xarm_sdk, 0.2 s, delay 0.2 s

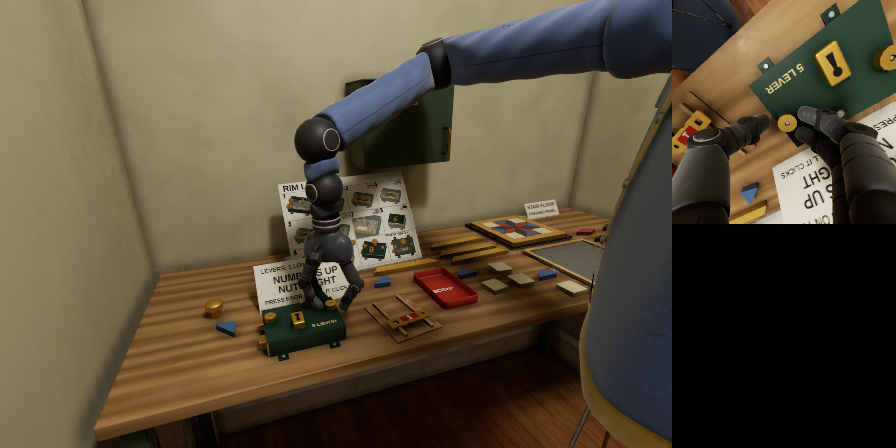R 634 -35 62, 0 -1 -100, 93 36 0, 34, tips 0 -29 176, 15 27 178, -15 28 178. Base. Camera 160 427 484, 66 -68 -34, -73 -68 -5
arm.set_servo_cartesian([633.7, -34.6, 62.4, -179.9, 0.7, 111.1])
arm.set_gripper_position(190)
arm.move_thumb(0.0, -29.1, 176.2)
arm.move_index(15.2, 27.3, 177.9)
arm.move_middle(-15.2, 27.6, 178.0)
base.move(0.0, 0.0, 0.0)

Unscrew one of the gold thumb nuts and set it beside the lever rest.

arm.set_gripper_position(114)
arm.move_thumb(0.0, -22.3, 176.2)
arm.move_index(15.2, 19.0, 177.9)
arm.move_middle(-15.2, 19.3, 178.0)
